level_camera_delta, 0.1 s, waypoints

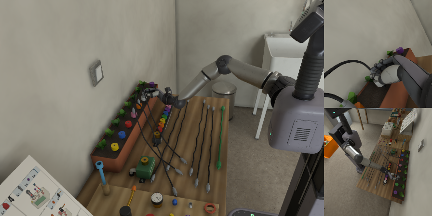R -127 674 1155, -100 4 -7, -7 -3 100, 6, tips 15 32 105, 22 49 106, 5 51 107, -8 35 47. Base. Camera 808, -3 56 83, 100 5 0

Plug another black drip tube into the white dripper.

R499497502500499499494t501522490i496488495m499485494r500500500
